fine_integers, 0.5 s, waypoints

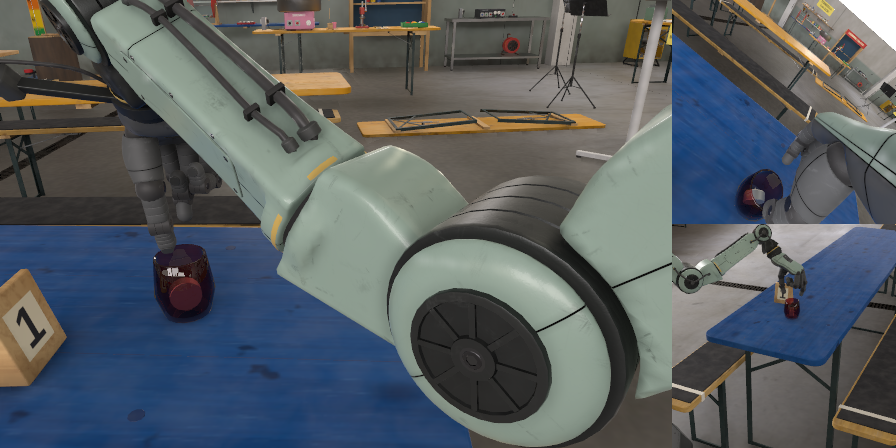R 589 481 889, 2 1 -100, 100 0 2, 35, tips 19 19 149, 20 94 150, 8 52 89, -13 48 79. Camera 61 302 1116, 91 0 -41, -1 -100 -2
58935,48111,88872,22121,22158,289,3542,1923,1852,14875,1957,9389,15011,816,5219,8922,-1335,4835,7931

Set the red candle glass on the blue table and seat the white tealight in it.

55028,48149,96045,22123,22156,251,6628,1918,-368,14882,1950,11573,15021,815,5222,8936,-1333,4835,7942
